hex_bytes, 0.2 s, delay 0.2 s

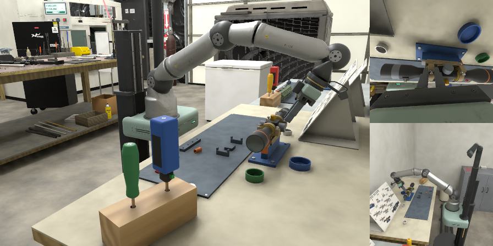R 331 268 914, -49 86 14, -28 0 -96, 15. Base. Camera 378, 0 30 96, 100 2 0

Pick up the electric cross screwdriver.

80780679C800800800DD7800800800
